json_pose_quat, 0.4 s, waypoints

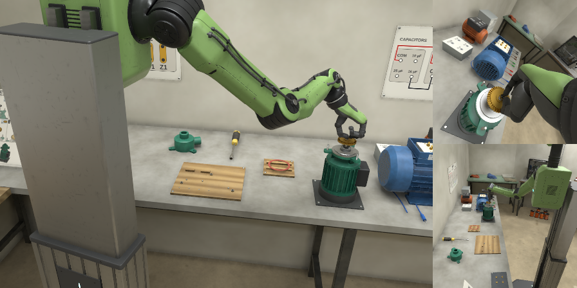R 516 -565 215, -1 0 -100, 20 -98 0, 0, tips 13 36 106, 19 53 108, 7 45 74, -10 41 66. Base. Camera -685 -544 767, 83 31 -46, 35 -93 2
{"arm": {"position": [0.516, -0.565, 0.215], "rotation": [0.000, 0.995, 0.100, -0.004], "gripper": 0.000, "thumb": [0.013, 0.036, 0.106], "index": [0.019, 0.053, 0.108], "middle": [0.007, 0.045, 0.074], "ring": [-0.010, 0.041, 0.066]}, "base": [0.000, 0.000, 0.000]}

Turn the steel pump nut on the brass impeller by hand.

{"arm": {"position": [0.519, -0.564, 0.215], "rotation": [0.001, 0.995, 0.101, -0.003], "gripper": 0.004, "thumb": [0.014, 0.033, 0.106], "index": [0.022, 0.059, 0.109], "ring": [-0.010, 0.041, 0.065]}, "base": [0.000, 0.000, 0.002]}
